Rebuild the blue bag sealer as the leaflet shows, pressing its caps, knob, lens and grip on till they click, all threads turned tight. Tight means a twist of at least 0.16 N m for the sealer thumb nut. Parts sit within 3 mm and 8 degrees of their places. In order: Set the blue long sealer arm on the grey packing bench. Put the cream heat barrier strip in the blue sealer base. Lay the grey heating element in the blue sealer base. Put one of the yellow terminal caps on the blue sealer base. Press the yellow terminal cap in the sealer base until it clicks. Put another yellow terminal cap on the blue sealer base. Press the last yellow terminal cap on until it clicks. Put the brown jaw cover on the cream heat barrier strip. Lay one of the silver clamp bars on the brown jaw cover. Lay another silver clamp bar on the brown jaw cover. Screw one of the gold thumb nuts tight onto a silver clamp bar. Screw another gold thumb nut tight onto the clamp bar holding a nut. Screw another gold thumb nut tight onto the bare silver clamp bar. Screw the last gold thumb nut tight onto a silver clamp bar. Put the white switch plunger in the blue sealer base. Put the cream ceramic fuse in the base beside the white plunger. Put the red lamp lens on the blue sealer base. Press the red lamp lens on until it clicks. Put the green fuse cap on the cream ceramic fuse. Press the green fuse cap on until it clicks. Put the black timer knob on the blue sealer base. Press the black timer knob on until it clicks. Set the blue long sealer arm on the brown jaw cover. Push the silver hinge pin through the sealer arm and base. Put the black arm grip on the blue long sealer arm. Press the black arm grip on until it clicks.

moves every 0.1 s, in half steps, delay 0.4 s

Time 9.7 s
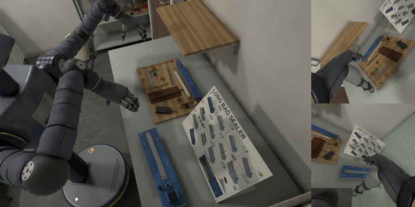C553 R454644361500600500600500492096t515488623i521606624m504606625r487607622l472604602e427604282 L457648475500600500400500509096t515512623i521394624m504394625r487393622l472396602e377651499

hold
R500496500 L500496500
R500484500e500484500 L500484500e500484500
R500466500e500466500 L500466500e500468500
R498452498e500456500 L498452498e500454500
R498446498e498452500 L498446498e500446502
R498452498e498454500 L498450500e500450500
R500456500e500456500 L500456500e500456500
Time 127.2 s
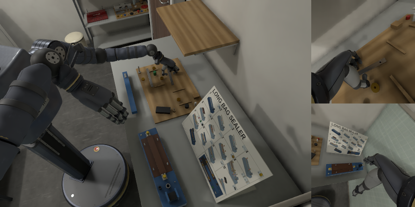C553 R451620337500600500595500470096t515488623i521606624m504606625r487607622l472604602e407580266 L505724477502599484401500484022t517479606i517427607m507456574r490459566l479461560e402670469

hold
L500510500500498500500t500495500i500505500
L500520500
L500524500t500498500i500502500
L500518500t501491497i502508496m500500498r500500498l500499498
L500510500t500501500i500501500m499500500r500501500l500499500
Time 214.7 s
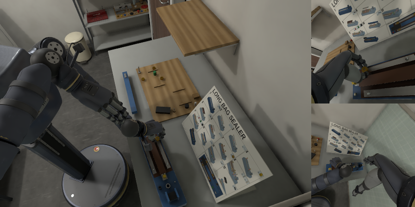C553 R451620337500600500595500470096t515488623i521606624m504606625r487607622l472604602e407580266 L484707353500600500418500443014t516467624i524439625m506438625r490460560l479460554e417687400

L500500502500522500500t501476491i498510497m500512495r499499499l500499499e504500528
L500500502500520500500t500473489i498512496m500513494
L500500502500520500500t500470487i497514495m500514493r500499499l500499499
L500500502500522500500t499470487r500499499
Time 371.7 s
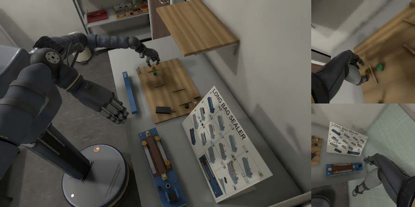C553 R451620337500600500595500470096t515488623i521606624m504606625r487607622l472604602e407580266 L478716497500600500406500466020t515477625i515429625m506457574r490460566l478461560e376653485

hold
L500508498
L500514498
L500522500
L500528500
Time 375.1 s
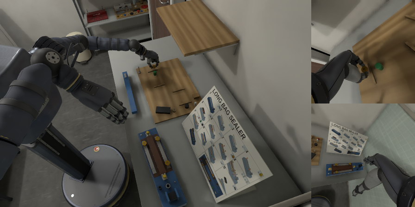C553 R451620337500600500595500470096t515488623i521606624m504606625r487607622l472604602e407580266 L478718495500600500406500465007t515467624i515436625m506456564r490459557l478459552e376655484

L504480395500504500500
L504482396
L504484396500504502500
L504486395500504502500
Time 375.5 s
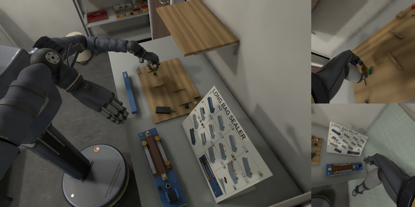C553 R451620337500600500595500470096t515488623i521606624m504606625r487607622l472604602e407580266 L479710475500600500405500468007t515467624i515436625m507455563r490458556l478458551e377656484

L502488394498506500500
L502490394
L500490394500504500500
L500490394500504500500
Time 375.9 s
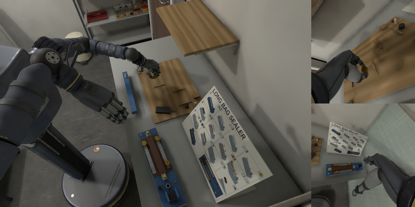C553 R451620337500600500595500470096t515488623i521606624m504606625r487607622l472604602e407580266 L480706453500600501405500470007t515467624i515436625m507455563r490458556l478458551e384659481

L500490394498506500500
L502492394
L500492394500504502500
L501492392500506502500
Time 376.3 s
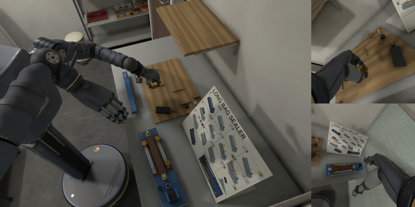C553 R451620337500600500595500470096t515488623i521606624m504606625r487607622l472604602e407580266 L480704430500600501404500473007t515467624i515436625m507455563r490458556l478458551e394666475

L500492394500506500500
L500492394500504500500e547530424
L498492393498504500500e546524420
L498492393498506500500
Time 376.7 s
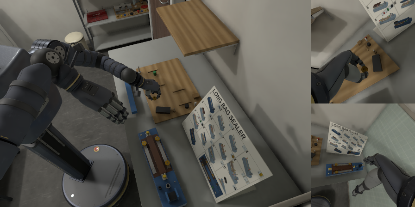C553 R451620337500600500595500470096t515488623i521606624m504606625r487607622l472604602e407580266 L480703410500600500403500476007t515467624i515436625m507455563r490458556l478458551e402674465

L498494395500506500500
L500494396500506500500
L498494393
L498494393500504500500
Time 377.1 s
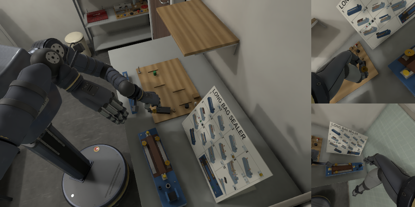C553 R451620337500600500595500470096t515488623i521606624m504606625r487607622l472604602e407580266 L480701385500600500402500480007t515467624i515436625m507455563r490458556l478458551e415682443

L498494393498506500500e529496414
L498494395498506500500e526492418
L498494395500506500500e520488414
L496496395500506500500e515486411
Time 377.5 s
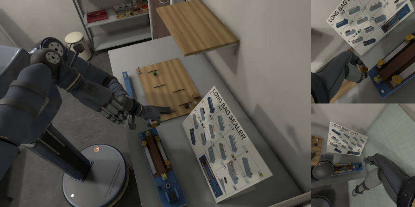C553 R451620337500600500595500470096t515488623i521606624m504606625r487607622l472604602e407580266 L480700362500600500401500483007t515467624i515436625m507455563r490458556l478458551e421684423

L496498397e510484414
L495502401498504500500e507482420
L496504413498506500500
L496510432e508478453
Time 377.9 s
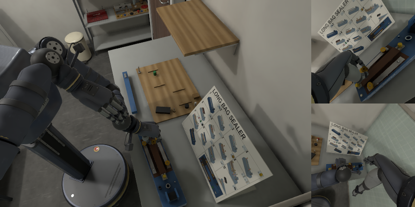C553 R451620337500600500595500470096t515488623i521606624m504606625r487607622l472604602e407580266 L480699339500600500401500488007t515467624i515436625m507455563r490458556l478458551e426682405

L498516454e515480477
L499518475500502500500
L500512490
hold
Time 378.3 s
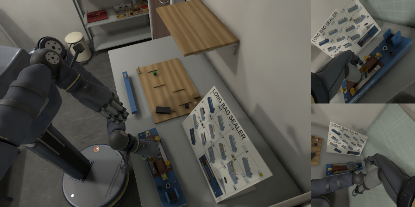C553 R451620337500600500595500470096t515488623i521606624m504606625r487607622l472604602e407580266 L479700320500600500400500491007t515467624i515436625m507455563r490458556l478458551e427677391

hold
hold
hold
hold
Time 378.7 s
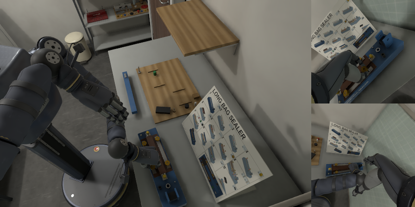C553 R451620337500600500595500470096t515488623i521606624m504606625r487607622l472604602e407580266 L479702317500600500400500491007t515467624i515436625m507455563r490458556l478458551e429676389

L500506502
L500510502
L500510500
L500508500
L500510500
L500510500
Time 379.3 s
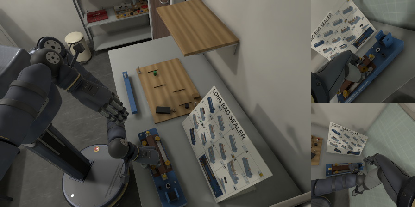C553 R451620337500600500595500470096t515488623i521606624m504606625r487607622l472604602e407580266 L479703317500600500400500491007t515467624i515436625m507455563r490458556l478458551e428676389

L500508500
L500508500
L500508500
L500508500
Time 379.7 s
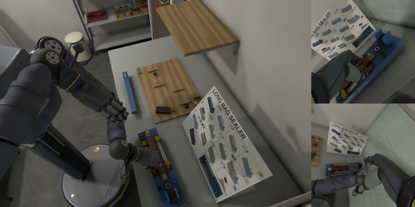C553 R451620337500600500595500470096t515488623i521606624m504606625r487607622l472604602e407580266 L479706317500600500400500491007t515467624i515436625m507455563r490458556l478458551e428677389

hold
L500502500
L500500500
hold
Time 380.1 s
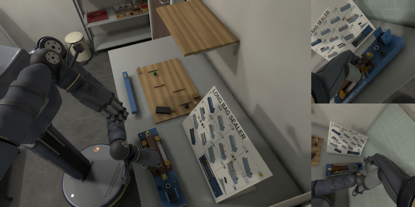C553 R451620337500600500595500470096t515488623i521606624m504606625r487607622l472604602e407580266 L479707317500600500400500491007t515468624i515436625m507455563r490458556l478458551e427677390

hold
L500498500t500494499i501506499
Lt501500500i500501500
L502496500t500501500i500499500
L503496503t500503500i500497500
L508498512t500503500i500496500
L504498517t500506500i500496500m500500502r500501502l500501501
L481500510t500505499m500501506r500503503l501503503
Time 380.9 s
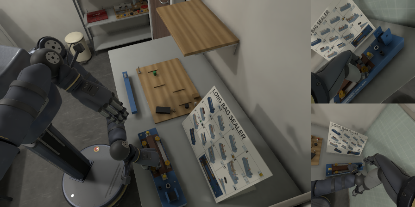C553 R451620337500600500595500470096t515488623i521606624m504606625r487607622l472604602e407580266 L479707317500600500400500491010t515470625i515435626m507455563r490458556l478458551e427677390

L458500497r500501506l501502505
L464500486500500498500t500501500m500500506r500500504
L484500480r500500503l500500502
L494502478t500499500i501508499m500501504r500500502l500500502e509488488
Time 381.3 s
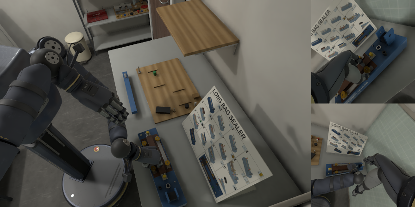C553 R451620337500600500595500470096t515488623i521606624m504606625r487607622l472604602e407580266 L479707319500600500400500491018t515475625i515431626m507455565r490459558l478460552e427678392

L497500475i502511499m500501504r500500502e515484489
L495500474i503514498r500500502e513484488
L497500475i503516498r500500502l500500502e513484488
L519500488i503517497r500500502e529474498
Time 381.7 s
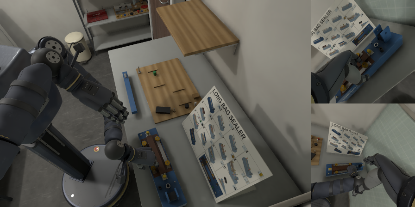C553 R451620337500600500595500470096t515488623i521606624m504606625r487607622l472604602e407580266 L475707317501600501400501490023t515476624i513421626m507456571r490460562l478461556e426678390

L540500506i502514497e535472510
L535498530r500500501l501500501e525488528
L509500543i499496501
L476500528i498492502
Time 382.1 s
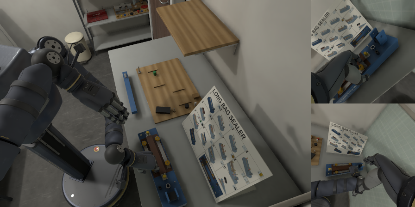C553 R451620337500600500595500470096t515488623i521606624m504606625r487607622l472604602e407580266 L476707313501600500400501491016t515476624i516433625m507456574r490460565l478461559e430674388

L452498504
L462498486i499496501
L484500478
L497502477i501507499
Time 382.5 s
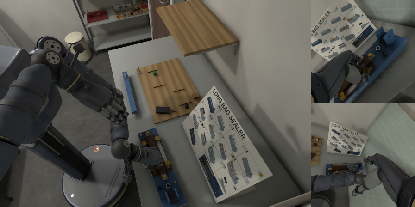C553 R451620337500600500595500470096t515488623i521606624m504606625r487607622l472604602e407580266 L479707320500600500400500491015t515476624i516434624m507456574r490460566l479461559e433674394

L497502475i502510499
L493500474i503513499
L497500475i503515499
L519500486i502517498
